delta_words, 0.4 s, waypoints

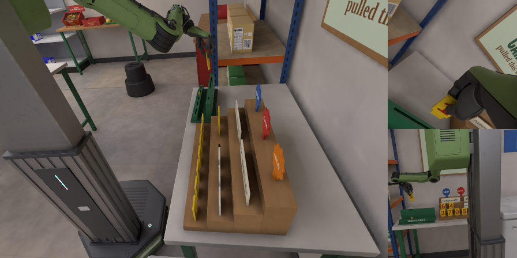R 31 336 959, 12 96 -26, 96 -18 -20, 0, tips 15 40 124, 24 55 125, 6 56 125, -10 43 56. Base. Camera 1387, -6 63 77, 100 10 0

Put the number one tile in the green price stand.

R down 1 near 1 tipaway 0 close 1t501512496i499494498m500494497r500500500 B511501582
